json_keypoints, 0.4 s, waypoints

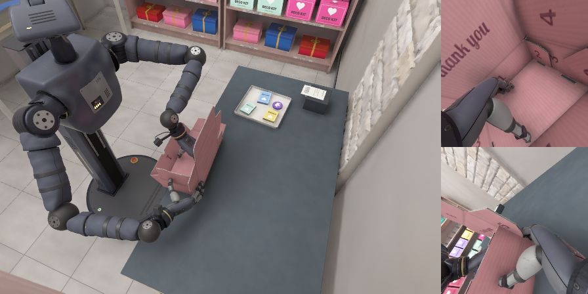R 538 -139 99, -38 92 -9, 91 36 -21, 96, tips 17 -9 123, 21 107 124, 4 108 125, -13 109 121, -28 104 102. L 487 -1 21, -5 -4 -100, -99 15 5, 96, tips 15 12 123, 21 -106 124, 4 -106 126, -13 -107 122, -28 -104 102. Base. Camera 833 -561 987, -21 57 -80, 93 36 1
{"right": {"points": [583.6, -249.3, 109.8, 485.0, -159.7, 111.2, 590.5, -118.3, 86.5], "thumb": [16.6, -9.2, 122.7], "index": [21.2, 106.6, 123.9], "middle": [3.9, 107.9, 124.9], "ring": [-12.8, 109.1, 120.6], "little": [-27.8, 104.1, 102.4]}, "left": {"points": [493.1, 3.1, 140.4, 429.5, 7.3, 23.4, 544.1, -9.9, 18.0], "thumb": [15.2, 12.5, 122.9], "index": [21.1, -105.8, 124.2], "middle": [3.7, -105.7, 125.5], "ring": [-12.5, -106.9, 121.6], "little": [-28.1, -104.4, 102.2]}, "base": [0.0, 0.0, 0.000]}

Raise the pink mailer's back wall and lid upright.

{"right": {"points": [584.1, -247.9, 107.3, 485.2, -158.8, 109.2, 589.7, -116.9, 84.2], "thumb": [15.6, -8.2, 122.7], "index": [21.2, 105.6, 123.9], "middle": [4.9, 102.9, 125.9], "ring": [-11.9, 102.7, 123.1], "little": [-28.8, 105.1, 101.4]}, "left": {"points": [495.4, 2.7, 130.8, 426.7, 7.5, 16.7, 540.8, -11.1, 6.2], "thumb": [16.0, 11.9, 122.5], "index": [21.1, -105.7, 124.2], "middle": [7.7, -105.6, 126.6]}, "base": [-0.1, 0.0, 0.000]}
